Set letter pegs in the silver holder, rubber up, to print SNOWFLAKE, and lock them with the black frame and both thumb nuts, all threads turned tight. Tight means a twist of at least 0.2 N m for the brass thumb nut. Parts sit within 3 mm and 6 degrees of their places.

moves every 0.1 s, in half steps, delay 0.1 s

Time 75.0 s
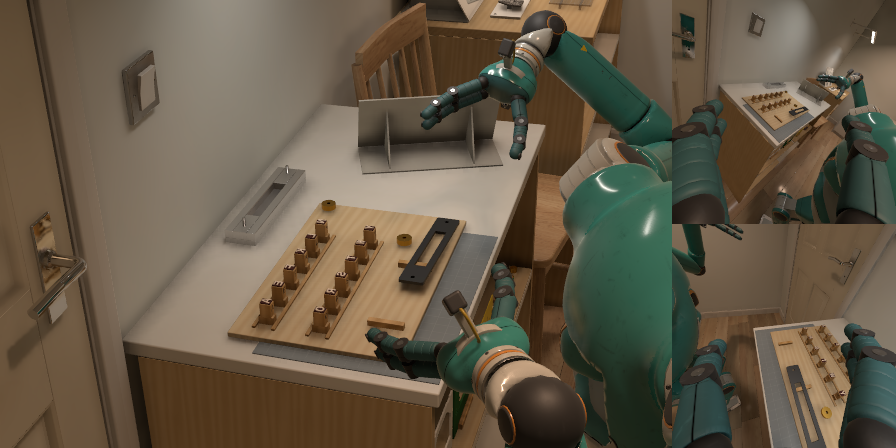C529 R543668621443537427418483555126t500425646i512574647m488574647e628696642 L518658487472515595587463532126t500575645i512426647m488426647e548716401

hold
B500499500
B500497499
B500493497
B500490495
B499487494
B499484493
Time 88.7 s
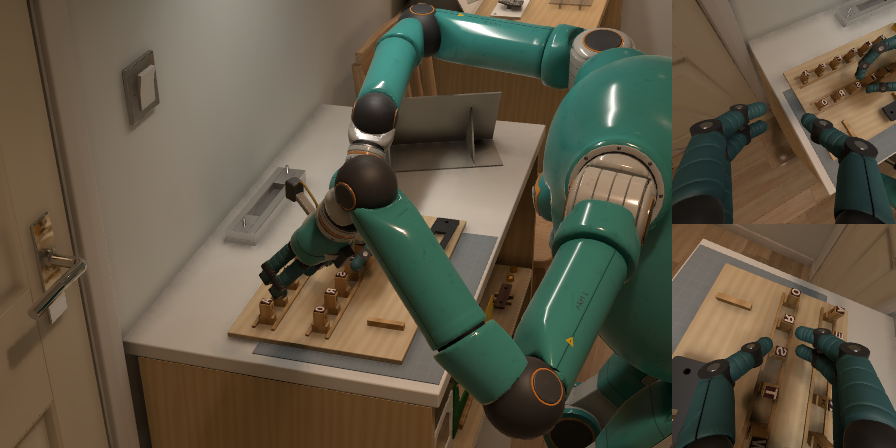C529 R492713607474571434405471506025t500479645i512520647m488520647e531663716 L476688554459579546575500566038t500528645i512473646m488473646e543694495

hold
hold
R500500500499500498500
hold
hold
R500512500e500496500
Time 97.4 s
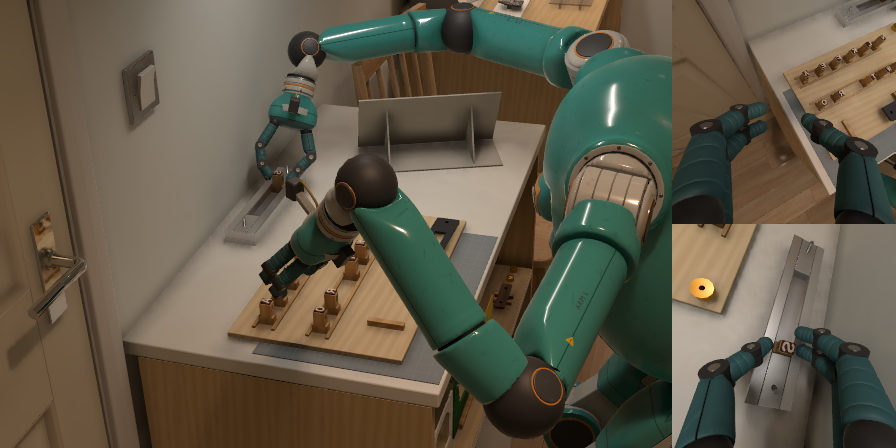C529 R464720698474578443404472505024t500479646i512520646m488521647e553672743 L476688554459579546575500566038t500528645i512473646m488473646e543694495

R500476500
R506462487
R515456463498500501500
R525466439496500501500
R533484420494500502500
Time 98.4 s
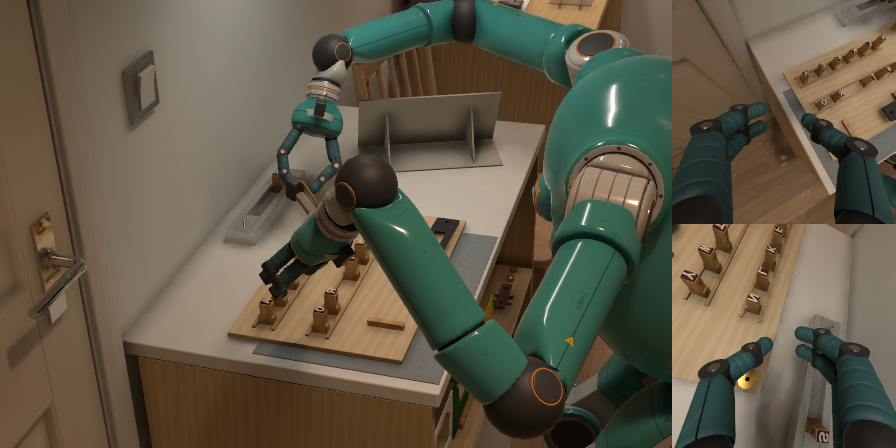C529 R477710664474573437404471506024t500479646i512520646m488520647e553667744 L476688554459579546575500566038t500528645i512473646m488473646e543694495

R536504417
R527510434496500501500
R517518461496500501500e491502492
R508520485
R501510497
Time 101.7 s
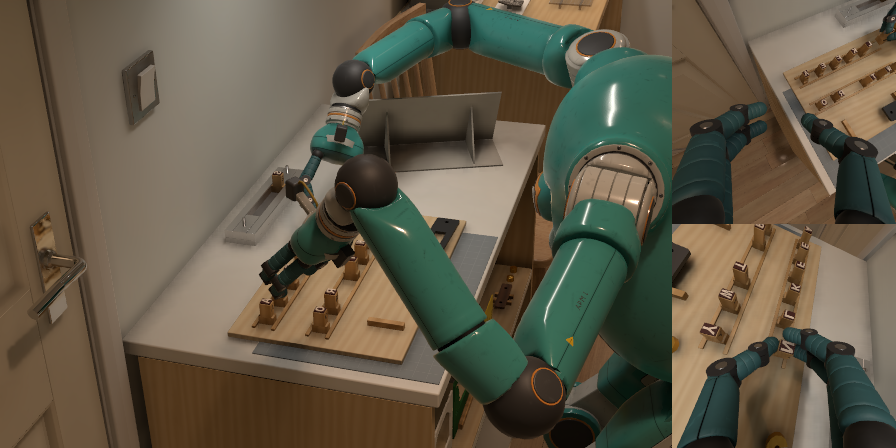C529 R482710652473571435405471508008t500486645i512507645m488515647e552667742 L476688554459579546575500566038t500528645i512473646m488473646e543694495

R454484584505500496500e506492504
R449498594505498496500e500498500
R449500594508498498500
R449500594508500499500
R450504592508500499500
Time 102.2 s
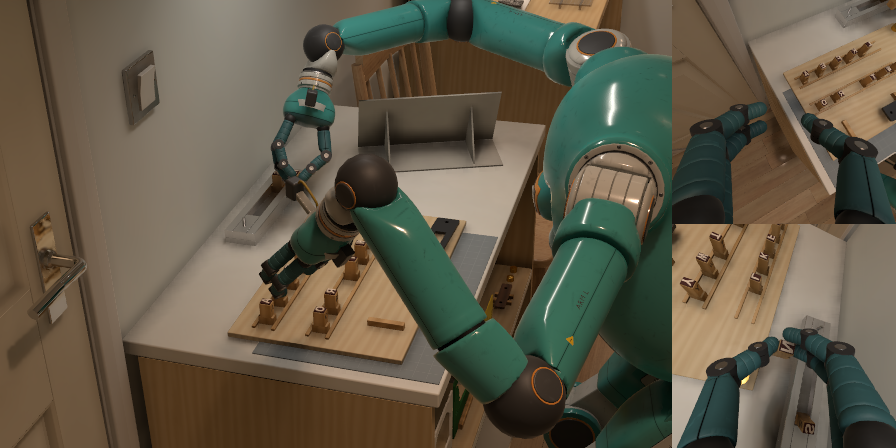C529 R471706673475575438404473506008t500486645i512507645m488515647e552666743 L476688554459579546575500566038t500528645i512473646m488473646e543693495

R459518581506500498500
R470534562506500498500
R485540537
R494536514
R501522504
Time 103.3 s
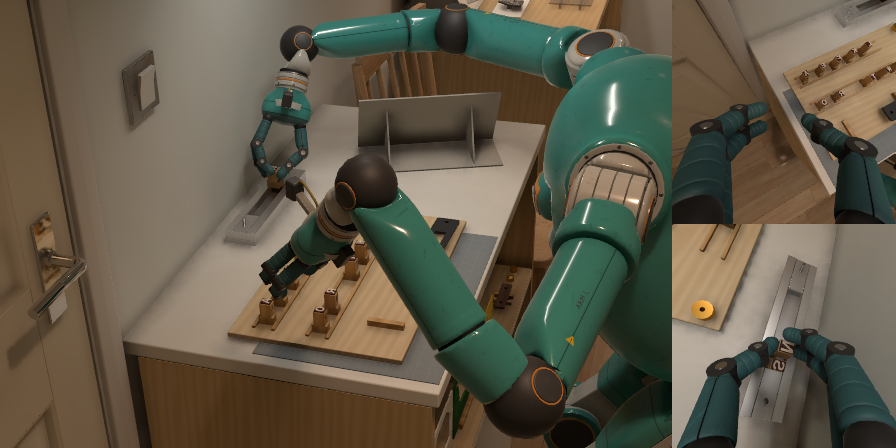C529 R462715693476578442404473504008t500486645i512507645m488515647e549671740 L476688554459579546575500566038t500528645i512473646m488473646e543694495

R501510502
R503510501
R503510503e506498504
R502510506
R501510504
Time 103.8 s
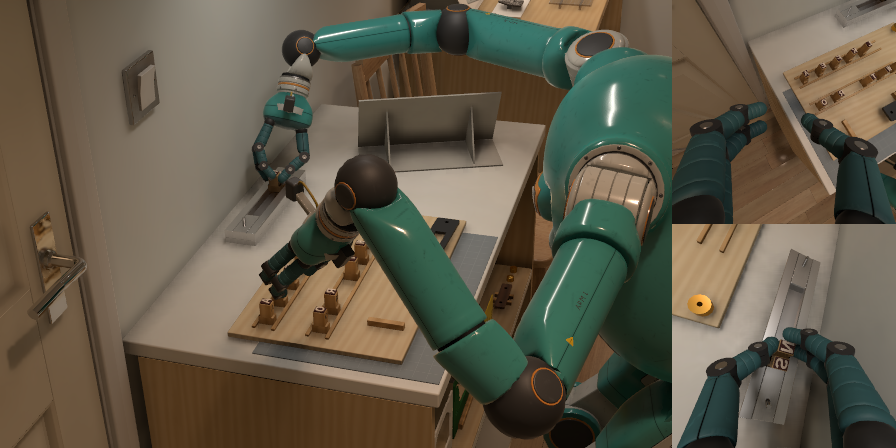C529 R462718694475578443404472504008t500486645i512507645m488515647e550672741 L476688554459579546575500566038t500528645i512473646m488473646e543694495

R501510504
R501508502
R501504502
hold
hold
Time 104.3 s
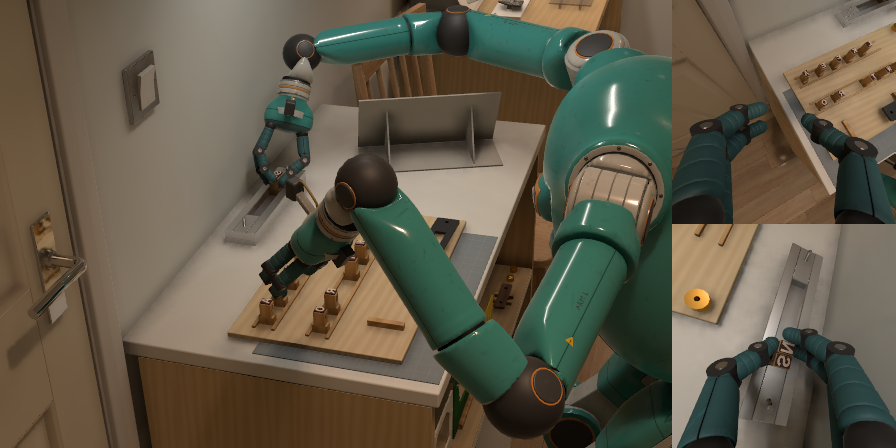C529 R462720694475578442404473504008t500486645i512507645m488515647e550673741 L476688554459579546575500566038t500528645i512473646m488473646e543694495

hold
Rt500502499m500496499
Rt500499500m500499500
R500500500t500498500i500502500m500501500
Rt500497500i500503500m500503500
Rt500497500i500505500m500504500
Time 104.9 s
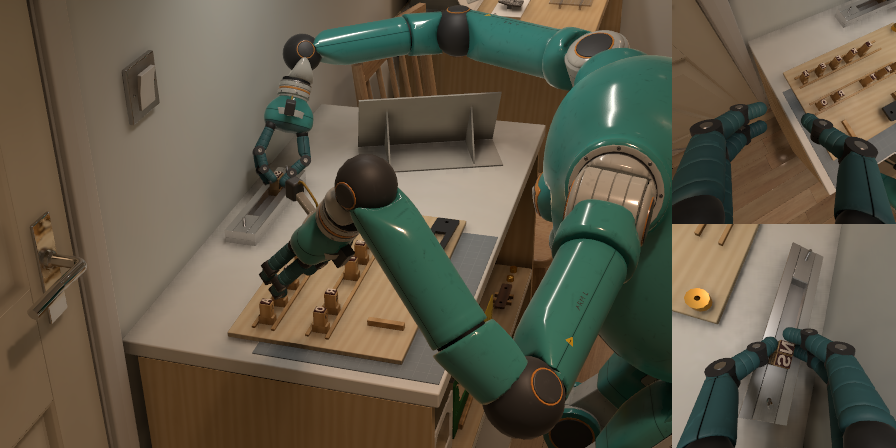C529 R462720694475578443404473504012t500484646i512508645m488517647e550673741 L476688554459579546575500566038t500528645i512473646m488473646e543694495

Rt500494500i500510501m500506500
Rt500496500i500510501m500503499
Ri500508501
Rt500499500
hold
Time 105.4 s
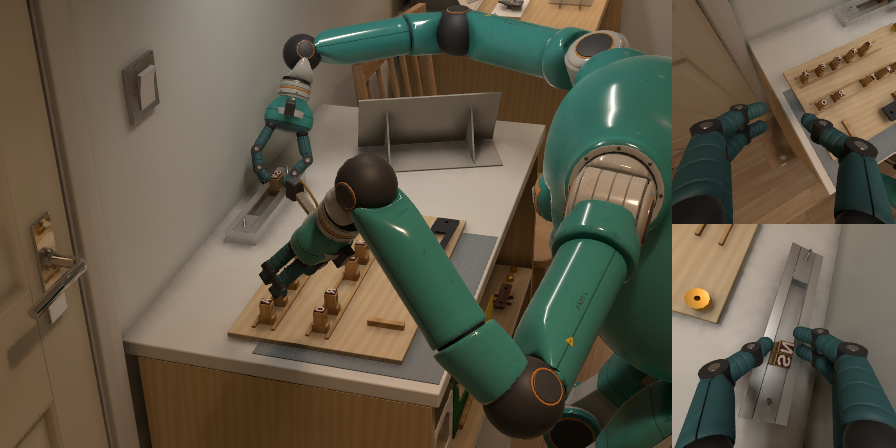C529 R462720694475578442404473504025t500479646i512519646m488521647e550673741 L476688554459579546575500566038t500528645i512473646m488473646e543694495

hold
Ri500501500
R500492500
R500474500
R502460487
R507452462498502501500
R512462433
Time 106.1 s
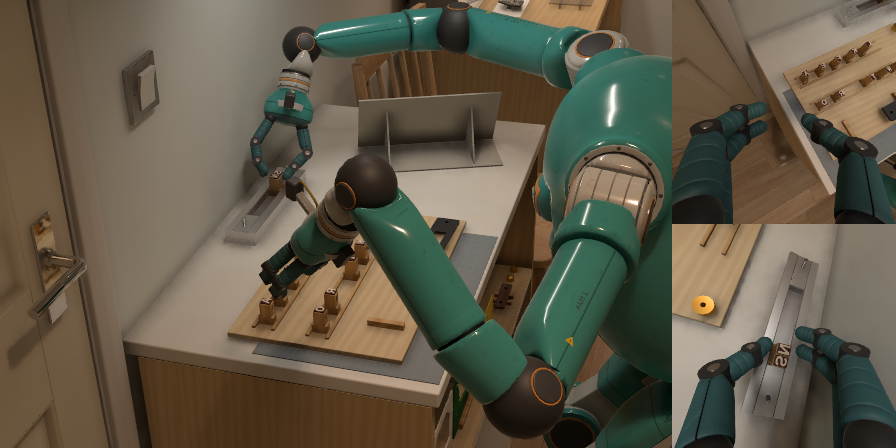C529 R463714692475578442404473504025t500478646i512520646m488521647e550669741 L476688554459579546575500566038t500528645i512473646m488473646e543694495

R517482410498500501500e494486494
R520496399496498501500e488490489
R519500397e482494483
R519500397496500501500e479496480
R519500395
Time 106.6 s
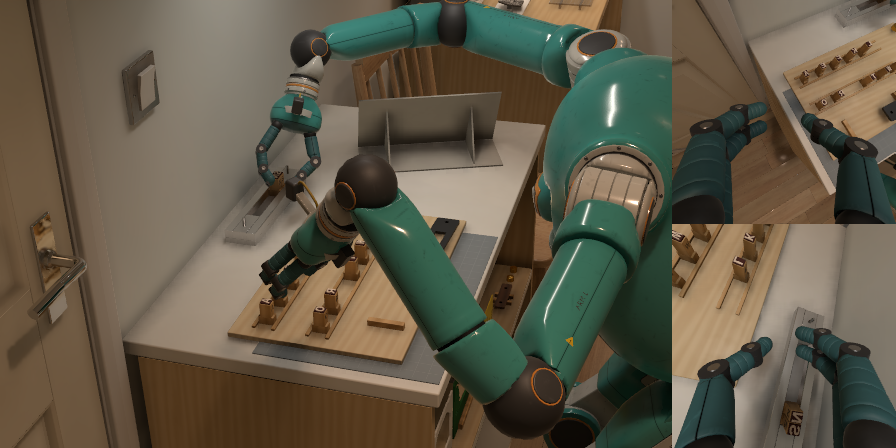C529 R467710666475576441404472505025t500478646i512520646m488521646e546667738 L476688554459579546575500566038t500528645i512473646m488473646e543694495

R519502397496500501500
R519500397
R521500396496500499500e466492459
R521500396e463486451
R519500397498500501500
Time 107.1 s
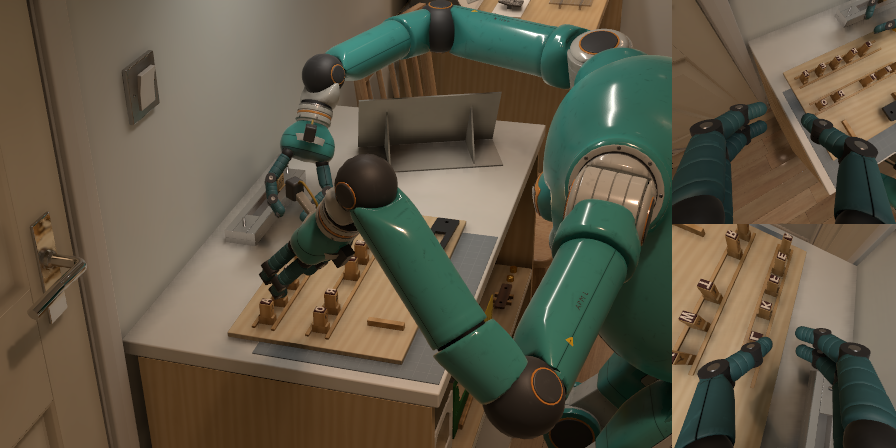C529 R472710640474574438404472506025t500478646i512520646m488521646e539666730 L476688554459579546575500566038t500528645i512473646m488473646e543694495

R519500397497500503500
R519502397496500501500
R519498397496500501500
R519498397e469488430
R519500397496500501500e472488425
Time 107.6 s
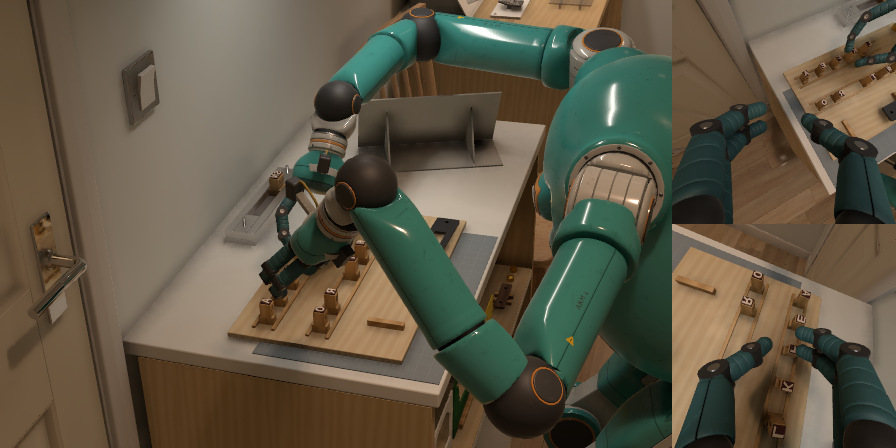C529 R478710609474572436404471507025t500478646i512520646m488521646e528664710 L476688554459579546575500566038t500528645i512473646m488473646e543694495

R518500400e475494424
R516502407e480500426
R515508428498500501500e487500441
R508518460
R503520482
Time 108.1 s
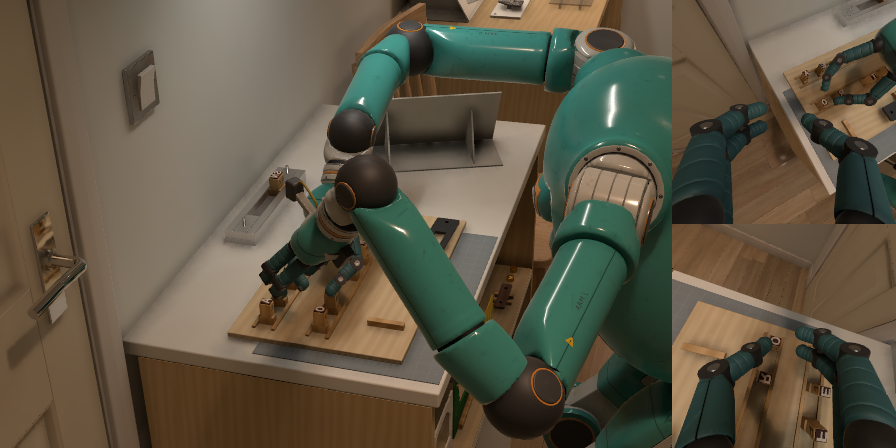C529 R483711585474571435404471507025t500478646i512520646m488521646e523663692 L476688554459579546575500566038t500528645i512473646m488473646e543693495

R501512496498500501500
hold
hold
hold
hold
R502514499
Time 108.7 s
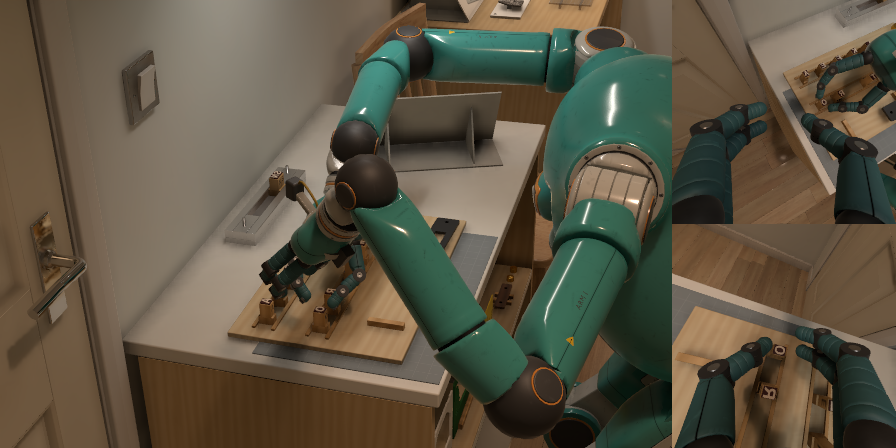C529 R483713584474570434405471507025t500478646i512520646m488521646e523664692 L476688554459579546575500566038t500528645i512473646m488473646e543694495

R502524499
R503528497
R501524497
R502516499
hold
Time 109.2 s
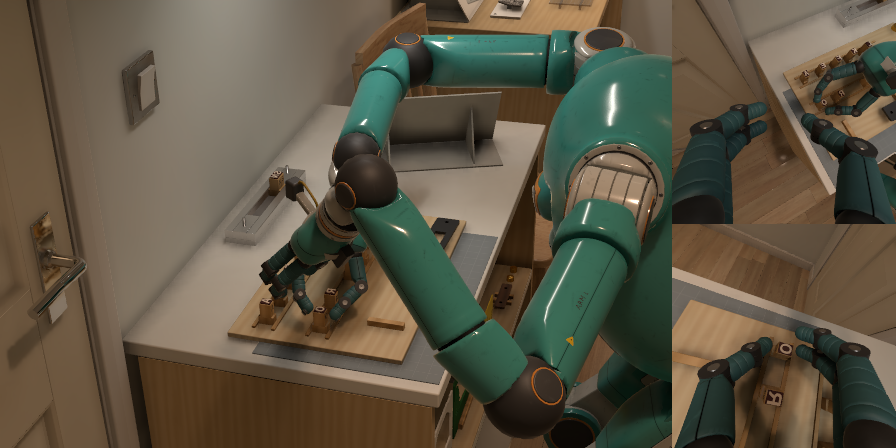C529 R483719583474570434405471507025t500478646i512520646m488521646e523668692 L476688554459579546575500566038t500528645i512473646m488473646e543694495

hold
Rt500504500i500496500m500496500
Rt500505500i500490500m500490500
Rt500505500i500494500m500495500
Rt500505500i500495500m500495500
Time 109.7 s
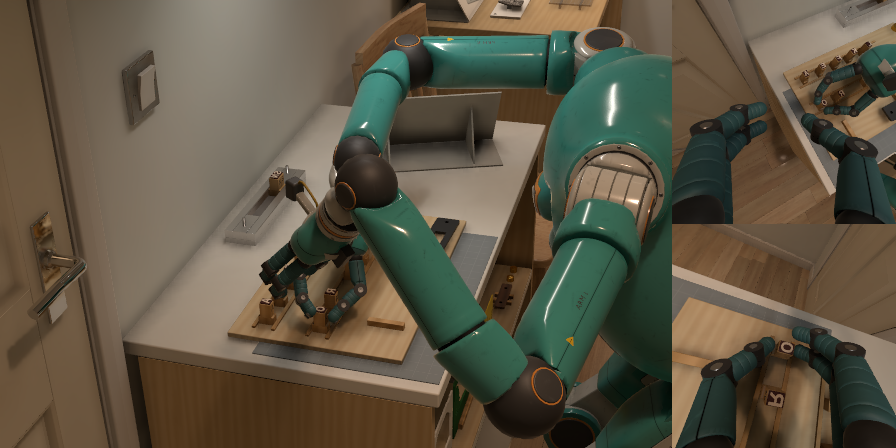C529 R483719583474570434405471507015t500483646i512514646m488515647e523668692 L476688554459579546575500566038t500528645i512473646m488473646e543694495

Rt500505500i500497500m500499500
Rt500502499i500498500m500497499
Rt500504498i500497499m500494498
hold
Rt500505498i500497499m500492498
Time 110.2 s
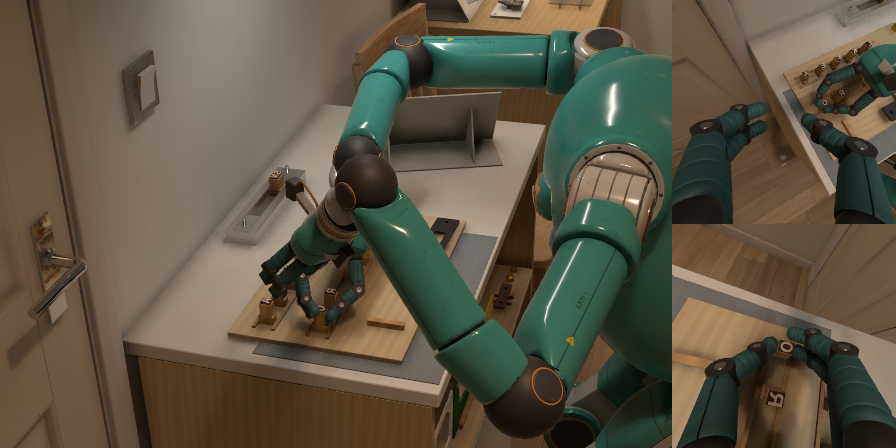C529 R483719583474570434405471507010t500485645i512510646m488515647e523668692 L476688554459579546575500566038t500528645i512473646m488473646e543694495

hold
hold
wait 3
R500482500
R499462503
R495444518
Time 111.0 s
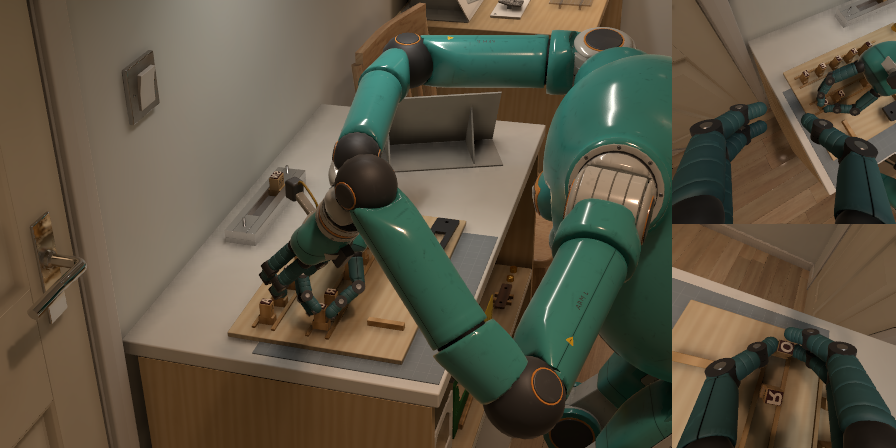C529 R483715584474570434405471507009t500485645i512508645m488514647e523666692 L476688554459579546575500566038t500528645i512473646m488473646e543694495

R491436539502500499500e508458531
R484456568504500499500
R480484593
R475500605501500497500
R476502607504500499500
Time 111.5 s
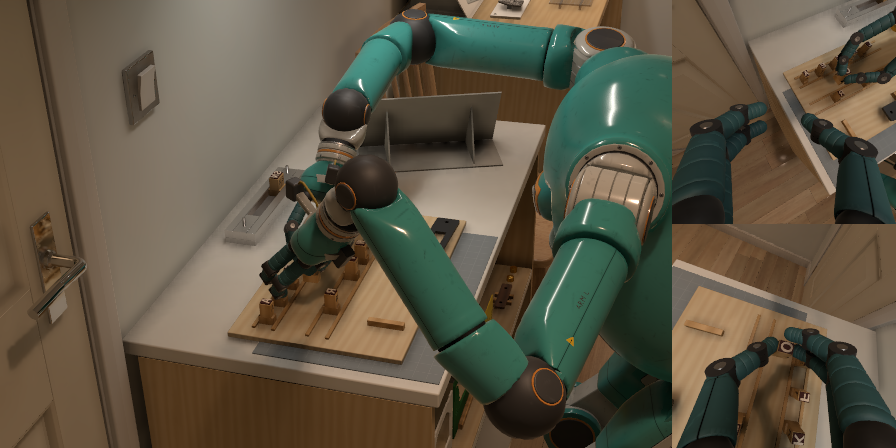C529 R479706604474572436404472507009t500485645i512508645m488514647e528662708 L476688554459579546575500566038t500528645i512473646m488473646e543694495

R477500604504500499500e528506567
R477500604e531504564
R477500604503500497500
R475498605
R475502605504500499500
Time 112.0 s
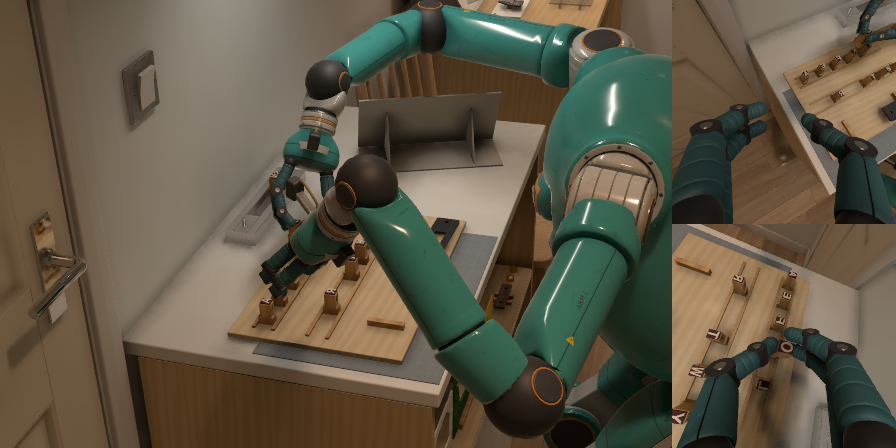C529 R472706633475574438404472506009t500485645i512508645m488514647e536664725 L476688554459579546575500566038t500528645i512473646m488473646e543694495

R475500605504500499500
R477500604e526502536
R477500604504500499500
R475500605504500499500
R475498605504500499500
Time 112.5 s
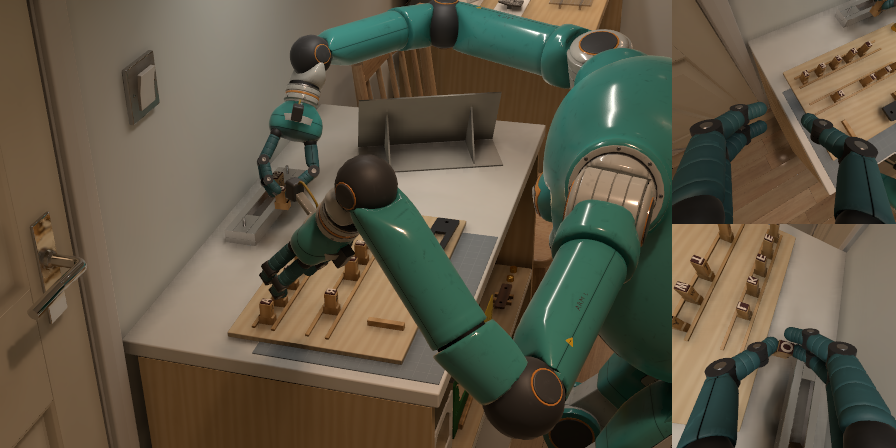C529 R466706659475576440404473505009t500485645i512508645m488514647e543665734 L476688554459579546575500566038t500528645i512473646m488473646e543694495

R476500607
R476504602504500499500e512500511
R480520588
R487532569
R494542540
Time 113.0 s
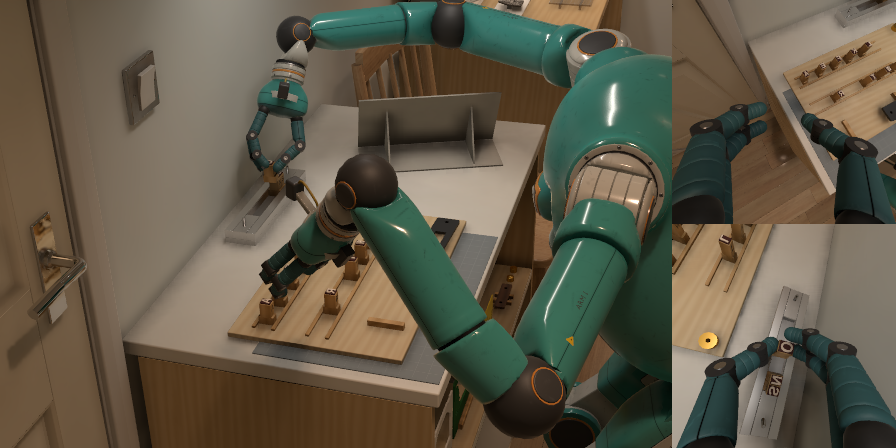C529 R460710688476577441404474505009t500485645i512508645m488514647e547669738 L476688554459579546575500566038t500528645i512473646m488473646e543694495

R499536515502502499500
R501522504t500504499m500492497
hold
R500500500
hold
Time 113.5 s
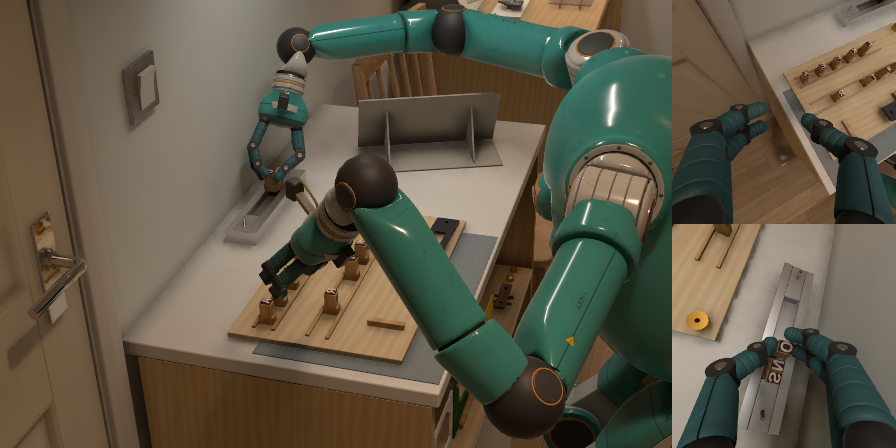C529 R460715690476578442404474505009t500485646i512508645m488514647e547671739 L476688554459579546575500566038t500528645i512473646m488473646e543694495

hold
R499502498501500502500
R501504497503500503500
R502506499504502505500
R503508501
R501510504
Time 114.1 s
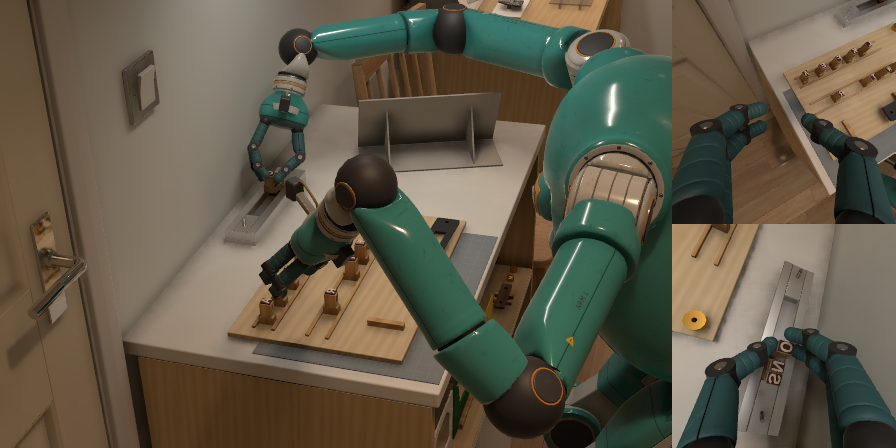C529 R460716689473578444404471506009t500485646i512508645m488514647e549671740 L476688554459579546575500566038t500528645i512473646m488473646e543694495

R501510502
R501510502
R501508504
R501508504
R501508504
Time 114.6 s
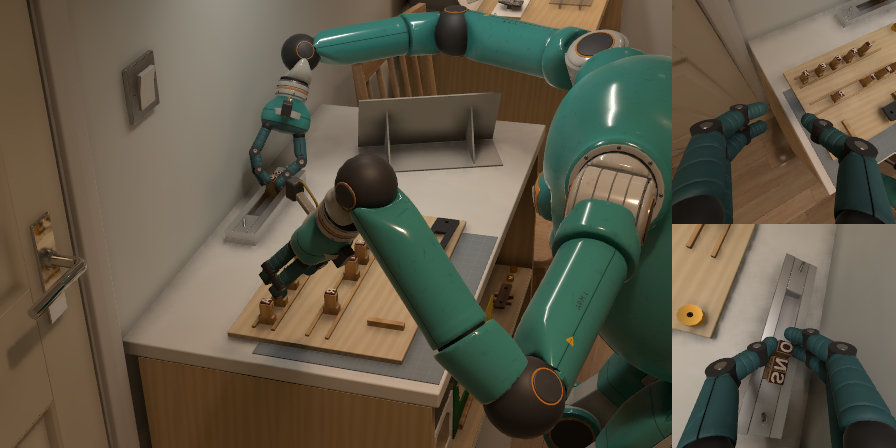C529 R461718690473578444404471506009t500485646i512508645m488514647e549672740 L476688554459579546575500566038t500528645i512473646m488473646e543694495

R501508502
R501504502
hold
hold
hold
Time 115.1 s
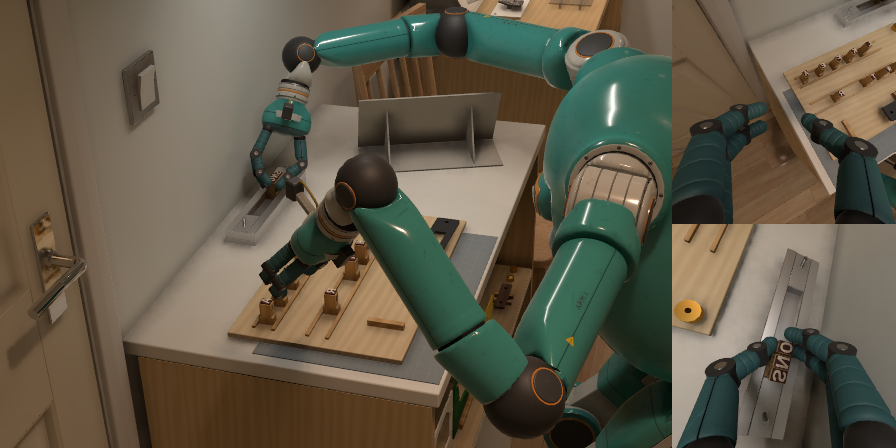C529 R461720691473578444404471506009t500485646i512508645m488514647e549673740 L476688554459579546575500566038t500528645i512473646m488473646e543694495

Rt500502500m500496499
Rt500499500m500499500
Rt500498500i500502500m500502500
Rt500497500i500503500m500503500
Rt500496499i500505500m500504499
Rt500495500i500509501m500506500
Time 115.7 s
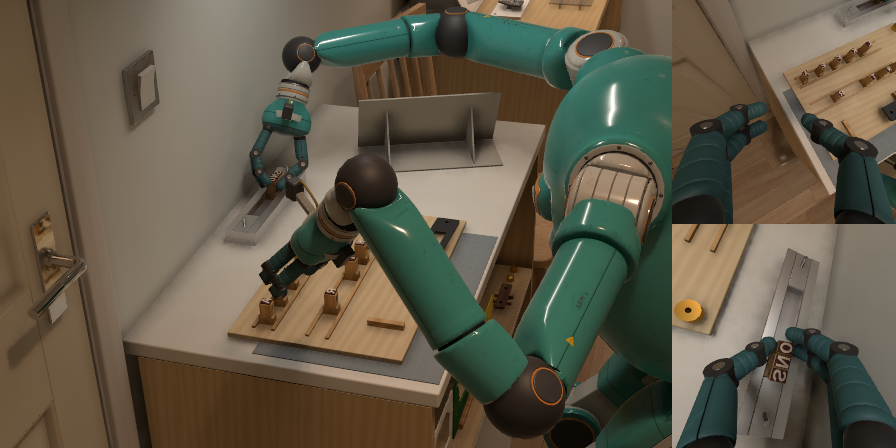C529 R461720691473578444404471506015t500482646i512511645m488517647e549673740 L476688554459579546575500566038t500528645i512473646m488473646e543694495

Rt500497500i500508501m500504500
Ri500506501m500502500
hold
Ri500502500
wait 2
R500492500
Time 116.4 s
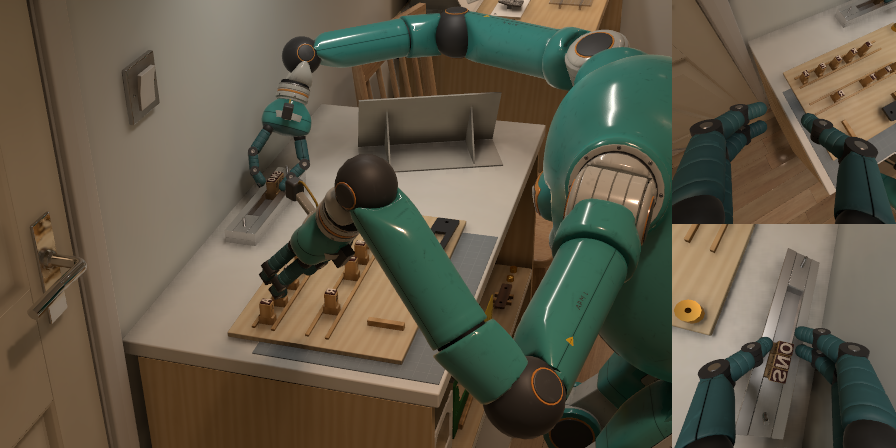C529 R461720691473578444404471506024t500479646i512520646m488520647e549673740 L476688554459579546575500566038t500528645i512473646m488473646e543694495

R500478500
R507464489e506476504
R519456469498500501500
R534464449496498501500
R547484430496498499500
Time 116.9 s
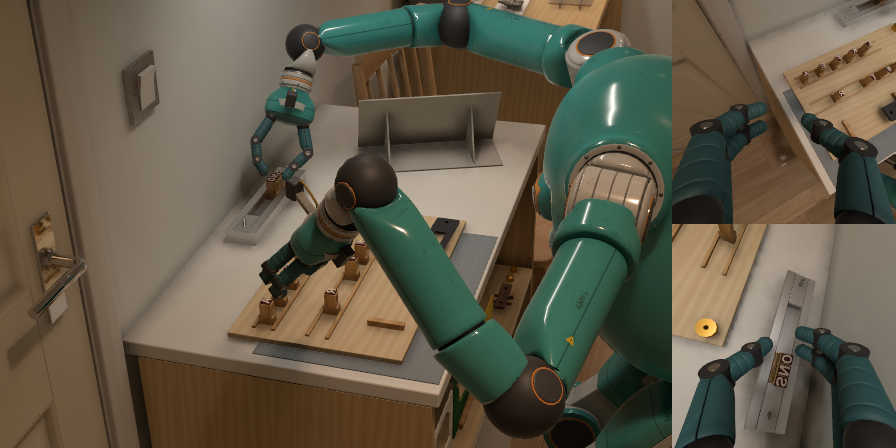C529 R465711684473577443405471505025t500479646i512520646m488520647e551668742 L476688554459579546575500566038t500528645i512473646m488473646e543694495

R552498420496498499500
R553500418496498499500e511492509
R556500419494500500500e506490504
R556500419494500500500e503492501
R555500417494498500500e497494497
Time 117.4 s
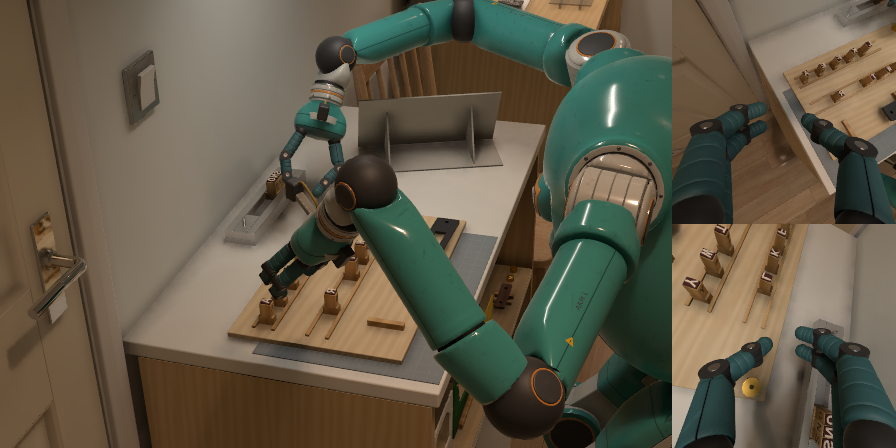C529 R480711662473575439405471506025t500479646i512520646m488520647e554666744 L476688554459579546575500566038t500528645i512473646m488473646e543694495

R555500417494498500500e488492489
R553500418496498499500e486494490
R553500418496498499500e480494483
R553502422496498499500
R548502428494498502500
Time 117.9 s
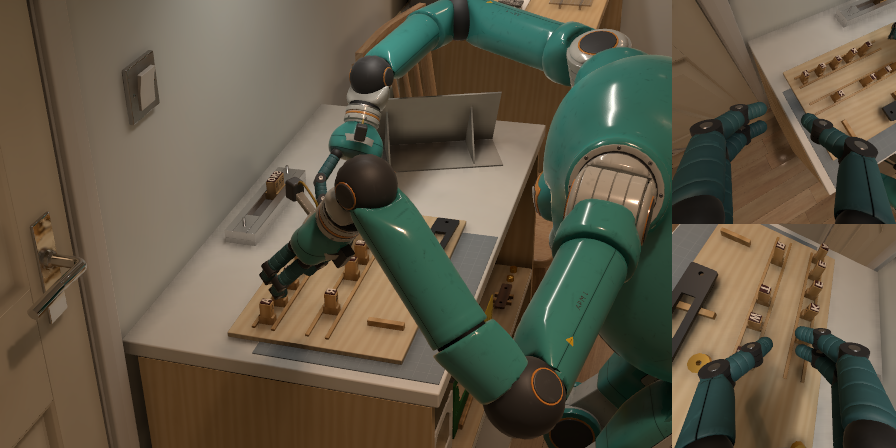C529 R494711639474572436404471506025t500479646i512520646m488520647e549664740 L476688554459579546575500566038t500528645i512473646m488473646e543693495

R537510444
R519518469
R509518489
R503510497
hold
